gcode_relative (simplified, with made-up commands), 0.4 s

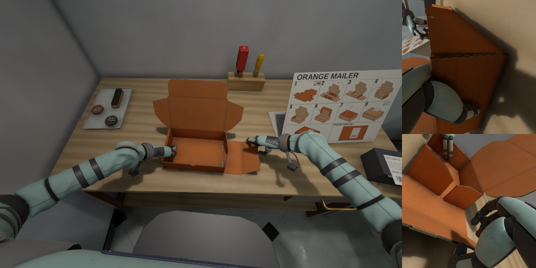R 448 -177 47, 11 24 -97, 41 87 26, 22, tips 16 17 89, 13 66 91, 5 37 62. L 430 177 23, 62 4 -78, -8 100 -1, 3, tips 9 -31 104, 18 -46 104, 3 -48 104. Base. Head 5 52. Camera 103 4 654, 55 6 -83, 9 -100 -1

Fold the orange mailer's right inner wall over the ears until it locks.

T1 G91 G1 X-4.4 Y-15.8 Z-14.6 A-5.0 B2.2 C-0.6 S23.8
T1 M100 (thumb) -1.2 -2.2 0.5
T2 G91 G1 X0.1 Y0.3 Z-0.1 A0.0 B0.0 C0.0 S0.0
